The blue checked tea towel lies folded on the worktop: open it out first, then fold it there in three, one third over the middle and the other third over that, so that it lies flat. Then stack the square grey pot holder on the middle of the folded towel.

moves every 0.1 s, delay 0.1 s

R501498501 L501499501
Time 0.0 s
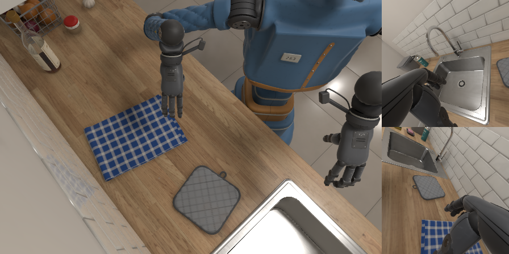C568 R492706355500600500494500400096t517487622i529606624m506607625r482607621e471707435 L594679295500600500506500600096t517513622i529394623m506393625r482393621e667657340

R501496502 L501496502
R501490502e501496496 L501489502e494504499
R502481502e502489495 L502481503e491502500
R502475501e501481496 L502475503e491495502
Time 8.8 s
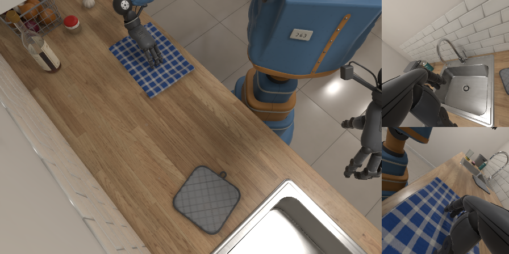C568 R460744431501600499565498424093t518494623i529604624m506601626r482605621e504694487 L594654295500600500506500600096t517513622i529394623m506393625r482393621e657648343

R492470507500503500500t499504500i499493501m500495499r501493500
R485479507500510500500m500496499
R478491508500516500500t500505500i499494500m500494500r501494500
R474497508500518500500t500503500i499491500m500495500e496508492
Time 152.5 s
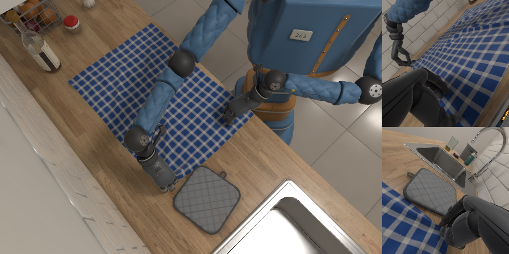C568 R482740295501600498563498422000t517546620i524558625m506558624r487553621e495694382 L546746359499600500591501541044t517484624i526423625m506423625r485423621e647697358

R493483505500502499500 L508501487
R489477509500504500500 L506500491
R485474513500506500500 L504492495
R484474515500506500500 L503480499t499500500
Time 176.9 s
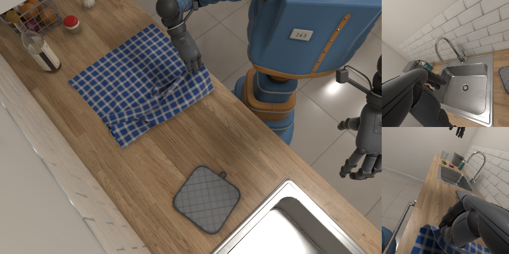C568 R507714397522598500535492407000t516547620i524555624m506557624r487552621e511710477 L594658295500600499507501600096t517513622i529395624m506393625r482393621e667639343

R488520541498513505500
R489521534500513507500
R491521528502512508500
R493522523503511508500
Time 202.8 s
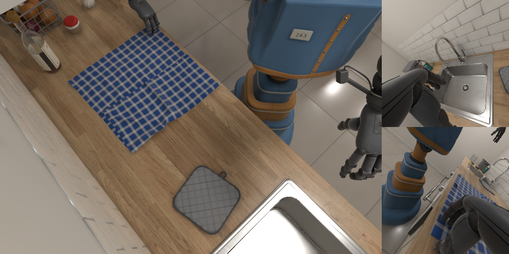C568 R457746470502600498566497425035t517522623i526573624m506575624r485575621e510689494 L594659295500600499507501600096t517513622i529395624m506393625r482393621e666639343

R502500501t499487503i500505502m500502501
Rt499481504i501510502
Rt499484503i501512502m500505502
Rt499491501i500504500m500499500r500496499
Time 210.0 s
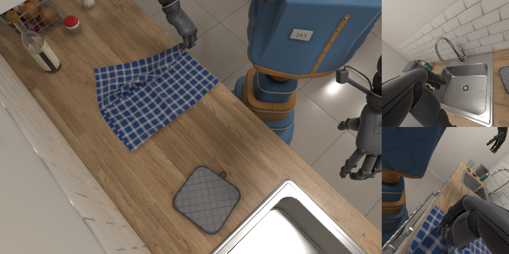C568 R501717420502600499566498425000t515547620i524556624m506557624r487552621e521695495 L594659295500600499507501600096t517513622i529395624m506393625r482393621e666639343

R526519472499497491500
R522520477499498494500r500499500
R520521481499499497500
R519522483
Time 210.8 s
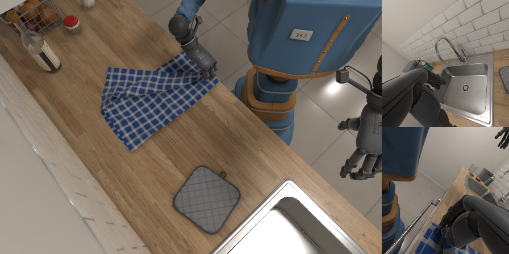C568 R521736400513599500569490428000t515547620i524556624m506557624r487551621e519707485 L594659295500600499507501600096t517513622i529395624m506393625r482393621e666639343

R507506496
R503501499499500501500
hold
hold
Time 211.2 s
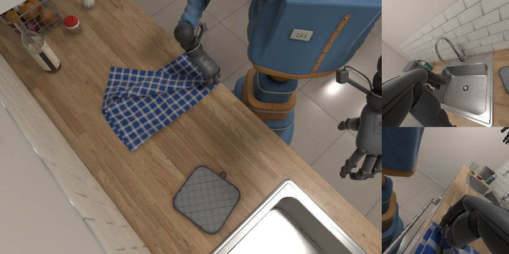C568 R523740397511599499568492428000t515547620i524556624m506557624r487551621e520709484 L594659295500600499507501600096t517513622i529395624m506393625r482393621e666639343

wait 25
Ri498479490
Rt506523487i499483492m500490495r500502500
Rt503506497i499494497m500497498r499506500
Rt502489503i500504500m500504500r499510500
Rt502484504i501506501m500506500
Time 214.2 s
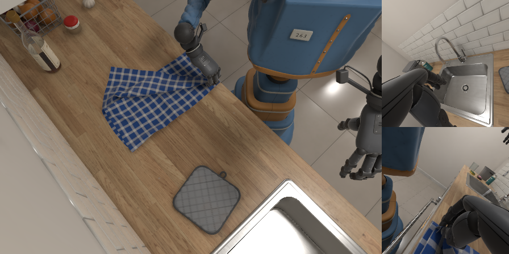C568 R523740397511599499569492428000t515546620i524557624m506557624r487555621e520709484 L594659295500600499507501600096t517513622i529395624m506393625r482393621e666639343

Rt502483504i501506501m500506500r499506500
Rt500491502i500504501m500503501
Rt500498500i500501500
Rt499500500i500501500r500501500
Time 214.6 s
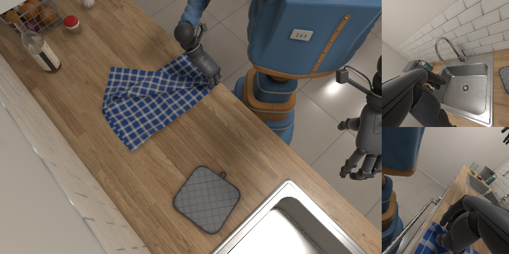C568 R523740397511599499569492428017t517530624i525563625m506563625r486563621e520709484 L594659295500600499507501600096t517513622i529395624m506393625r482393621e666639343

Rt500495500i501506500m500506500r499507500
Rt500493500i501507500m500507500
hold
Rr500502500
hold
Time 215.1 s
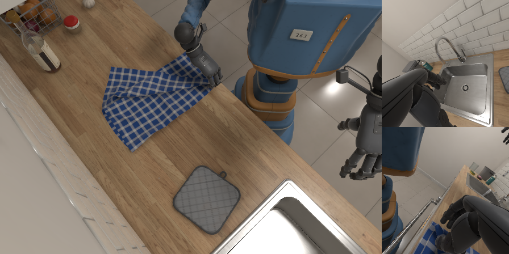C568 R523740397511599499568492428029t517524624i526569625m506570625r485569621e520709484 L594659295500600499507501600096t517513622i529395624m506393625r482393621e666639343

R501498501
R500491501500499498500t500499500i500501500m500501499r500501500
R500480501501498495500
R495469502501498495500t500497500i500503500m500503500r500503500
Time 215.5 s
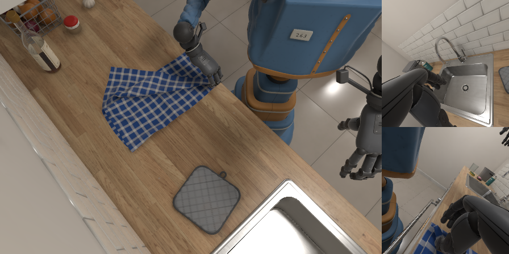C568 R523738397514599500569490428031t517523624i526570625m506570624r485570621e519709484 L594659295500600499507501600096t517513622i529395624m506393625r482393621e666639343

R487462504501499496500t500499500i500501500m500501500r500502500
R475469507500501502500t500497500i500503500m500503500r500503500e483492496
R463483509499504509500t500499500i500501500m500501500r500501500
R456491511499505510500t500497500i500502500m500503500r500502500
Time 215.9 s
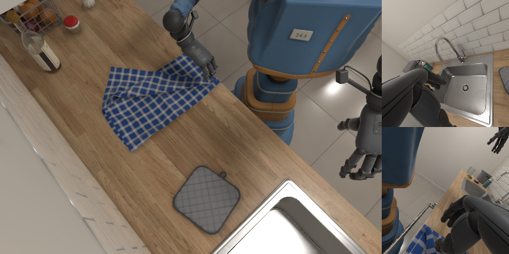C568 R515725399514599500569490428036t517521623i526573625m506573624r485573621e511706482 L594659295500600499507501600096t517513622i529395624m506393625r482393621e666639343

R453494512500503507500t500499500m500501500
R452495511500502504500t500497500i500502500m500502500r500502500
R452497511500502503500t500499500
R452499511500502503500t500497500i500502500m500502500r500502500
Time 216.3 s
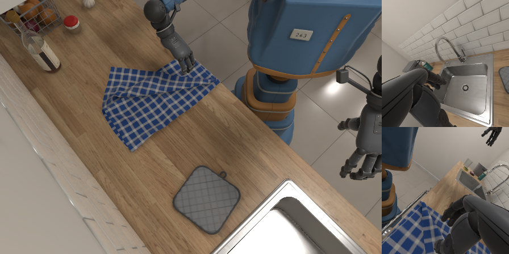C568 R493723403505600499566496425040t517519623i526575625m506575624r485575621e507702482 L594659295500600499507501600096t517513622i529395624m506393625r482393621e667639343

R452501510500501504500t500498500
R452503508500501503500
R452505508
R452508507500501501500
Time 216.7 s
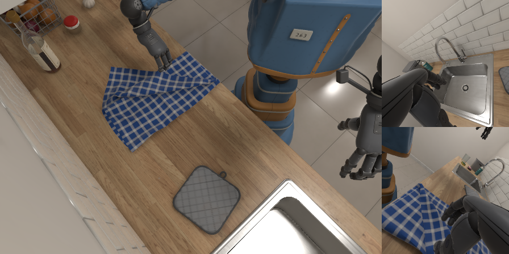C568 R472724407502600499564498424043t517517623i526576625m506577624r485577621e500698479 L594659295500600499507501600096t517513622i529395624m506393625r482393621e667639343

R453510507500501501500
R453511506
R453512506500501501500
R453512506
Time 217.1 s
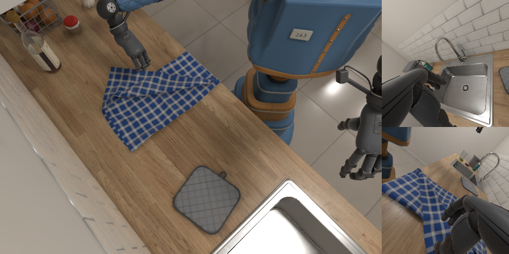C568 R450729410502600498564497423043t517517623i526576625m506577624r485577621e491695473 L594659295500600499507501600096t517513622i529395624m506393625r482393621e667639343

R453512506501501501500
R456511505
R460511505500501501500
R468508504500501502500
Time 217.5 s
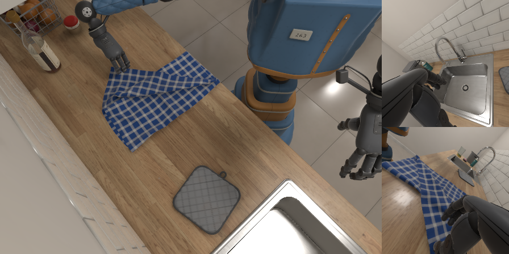C568 R430735412502600498563497422043t517517623i526576625m506577624r485577621e480689461 L594659295500600499507501600096t517513622i529395624m506393625r482393621e667639343

R478505503501501503500
R489502503
R497500502
hold
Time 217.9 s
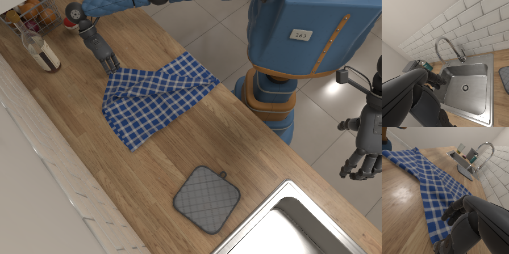C568 R421738413500600499562499421043t517517623i526576625m506577624r485577621e474684452 L594659295500600499507501600096t517513622i529395624m506393625r482393621e667639343

R501498501
hold
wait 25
R501506500499502499500
R501513499498503498500
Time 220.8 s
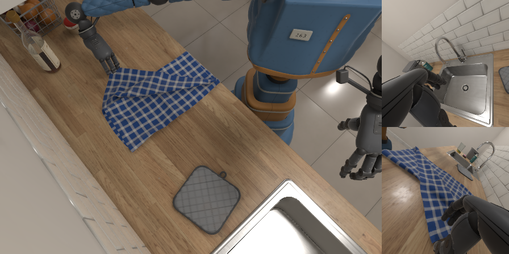C568 R421738413500600499562499421043t517517623i526576625m506577624r485577621e474683452 L594659295500600499507501600096t517513622i529395624m506393625r482393621e667639343

R501515499498503498500
R501513500499503499500
R502510501
R502508501
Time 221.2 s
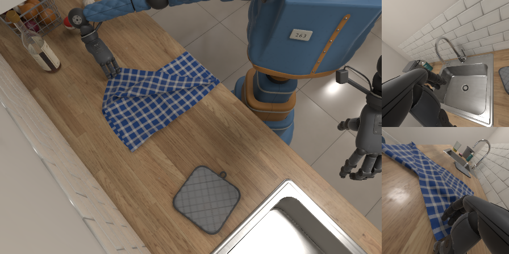C568 R421745412503600497558496418043t517517623i526576625m506577624r485577621e474685449 L594659295500600499507501600096t517513622i529395624m506393625r482393621e667639343

hold
hold
Rt500502500r500496500
Rt500509499i500496500m500498500r501494500
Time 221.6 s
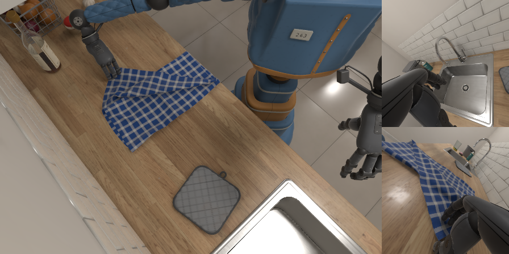C568 R421746412502600497558497418044t518516623i526576625m506577624r485577621e474686448 L594659295500600499507501600096t517513622i529395624m506393625r482393621e667639343

R502502502t500519497i499490499m500495499
Rt502529493i499485497m500492498
Rt502524494i499488497m500492498r500497500
Rt500507499i500495499m500495500r500495500
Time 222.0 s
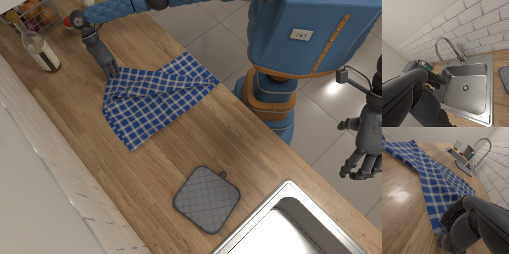C568 R421746412502600497558496418013t518538619i525564623m506570623r485571621e474686448 L594659295500600499507501600096t517513622i529395624m506393625r482393621e667639343

Rt499492503i500502501m500499501r501494500
Rt498487505i500504502m500501502
Rt499488504i500505502r500499500
Rt499489502i501506501m500503501r500504500
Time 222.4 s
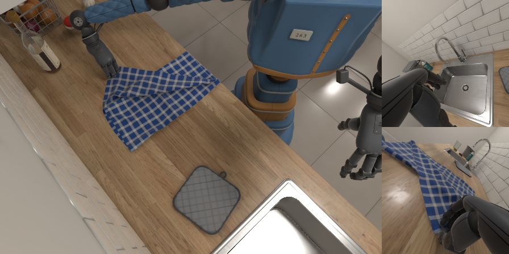C568 R421746412502600497558496418014t518535621i525564623m506568624r486565621e474686448 L594659295500600499507501600096t517513622i529395624m506393625r482393621e667639343

R501500502500500500500t499488502i501506501m500503501r499506500
Rt499489502
R502501502t499489502
R502501502t499494502i500497500m500498500r500498500
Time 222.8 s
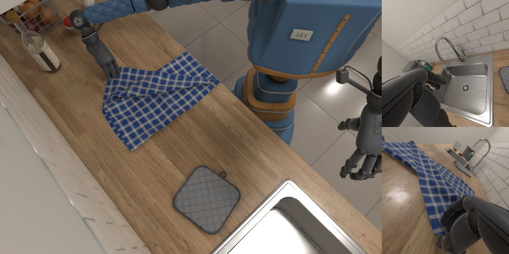C568 R421746412502600496558496418025t517529623i526571625m506570625r485570621e474686447 L594659295500600499507501600096t517513622i529395624m506393625r482393621e667639343

Rt500501500i500498499m500499499r501494500
Rt500506499i500496499m500498499
Rt500509498i500495499m500497499
Rt501509498
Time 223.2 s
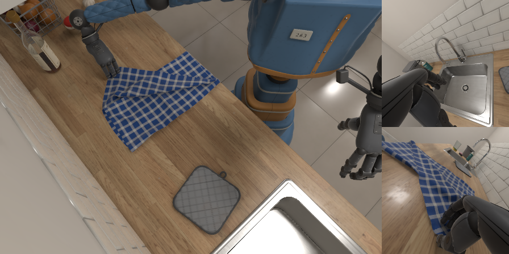C568 R421746412502600497558496418021t517530622i525567624m506569624r486565621e474686448 L594659295500600499507501600096t517513622i529395624m506393625r482393621e667639343

Rt502516495i499492498m500495499r500499500
Rt503523491i499487496m500492498r500498500
Rt503526487i499484494m500490497r500498500
Rt503521489i499485495m500492498r500497500
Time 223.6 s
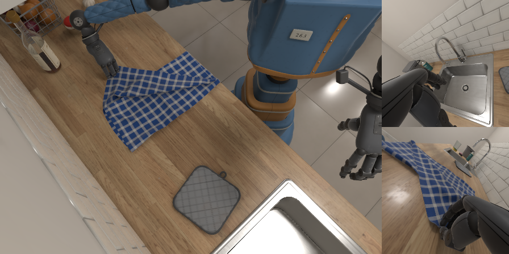C568 R421746412502600497558496418000t518545619i525560622m506562622r486563621e474686448 L594659295500600499507501600096t517513622i529395624m506393625r482393621e667639343

Rt504522488i499483494m500493498r500497500
Rt504523487i499482493m500492497r500497500
Rt504524486i498481492m500492497r500497500
Rt505524486i498480492m500491497r500497500
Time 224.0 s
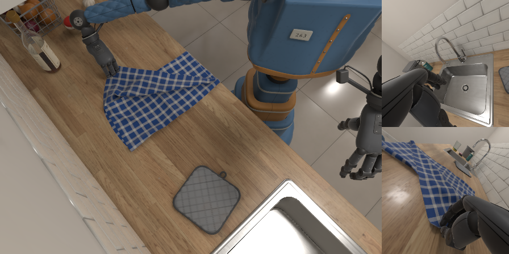C568 R421746412503600496558496418000t517547618i525560623m506559622r486559621e474686448 L594659295500600499507501600096t517513622i529395624m506393625r482393621e667639343

Rt505524486
Rt505525486
Ri498480491m500491496r500498500
Rt506526485i498479491
Rm500490496
hold
Rt506526484r500499500
Ri498479491
Rm500490496
Rt506527484
Ri498478491r500499500
Rm500490496
Rt506528483i498478490m500489495r500499500
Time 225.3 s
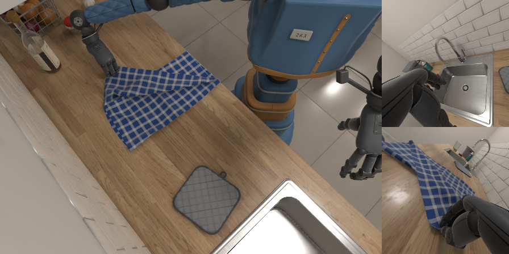C568 R421746412503600496558495418000t516547620i525558624m506557623r487555621e474686448 L594659295500600499507501600096t517513622i529395624m506393625r482393621e667639343

Ri498478490m500489495r500498500
hold
hold
hold
Rt507529483m500489495
hold
hold
hold
Ri498477489
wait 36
R501499501
R502491501500501501500
R503480498500501502500
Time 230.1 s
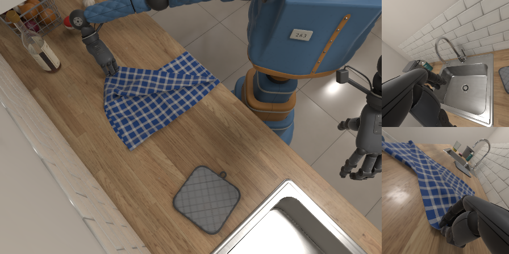C568 R421746412503600496557496418000t516548620i524558624m506557624r487553621e474686447 L594659295500600499507501600096t517513622i529395624m506393625r482393621e667639343

R504469491501503501500m500488495e502493515
R506462482501505500500
R508458474501507499500t507529482
R509457469500509500500
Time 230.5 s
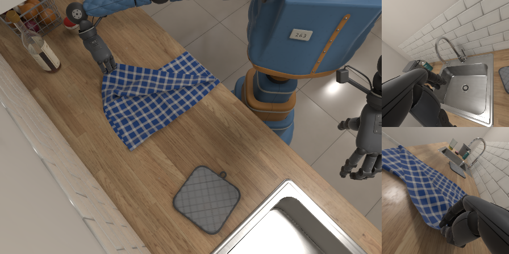C568 R423732406501600498553497415000t516547620i524558624m506557624r487553621e475684454 L594659295500600499507501600096t517513622i529395624m506393625r482393621e667639343

R510461465500510500500
R511466461500511500500
R512473456500512500500
R513480452500512500500
